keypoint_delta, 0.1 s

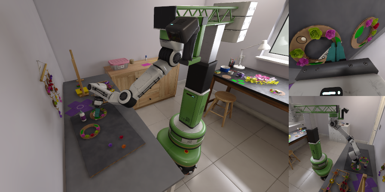R -393 694 785, -18 87 -46, 16 -44 -88, 6. Base. Camera 727, -1 55 84, 100 2 0

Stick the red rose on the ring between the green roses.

R502489504499503505500499497 B500500500
